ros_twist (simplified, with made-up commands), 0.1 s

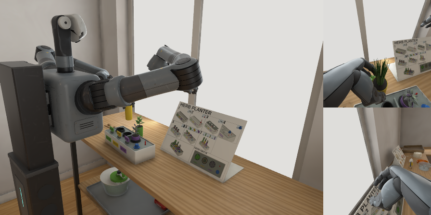R 571 -233 372, 70 10 -71, 14 -99 0, 30, tips 17 24 124, 26 70 125, 6 70 125, -13 40 67. L 444 103 235, -9 -56 -82, -100 9 5, 25, tips 17 -16 123, 26 -70 125, 6 -45 63, -14 -43 56. Camera -349 -885 616, 71 65 -29, 68 -73 3

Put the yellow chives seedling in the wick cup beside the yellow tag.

right_twist: {linear: {x: 0.000, y: 0.000, z: 0.000}, angular: {x: 0.00, y: 0.00, z: 0.00}}
right_gripper: {position: 0.030}
right_thumb: {thumb_x: 0.000, thumb_y: 0.000, thumb_z: 0.000}
right_index: {index_x: 0.000, index_y: 0.000, index_z: 0.000}
right_middle: {middle_x: 0.000, middle_y: 0.000, middle_z: 0.000}
right_ring: {ring_x: 0.000, ring_y: 0.000, ring_z: 0.000}
left_twist: {linear: {x: -0.084, y: -0.070, z: -0.151}, angular: {x: 0.02, y: 0.00, z: -0.30}}
left_gripper: {position: 0.009}
left_thumb: {thumb_x: 0.000, thumb_y: 0.000, thumb_z: 0.000}
left_index: {index_x: 0.000, index_y: 0.000, index_z: 0.000}
left_middle: {middle_x: 0.000, middle_y: 0.000, middle_z: 0.000}
left_ring: {ring_x: 0.000, ring_y: 0.000, ring_z: 0.000}
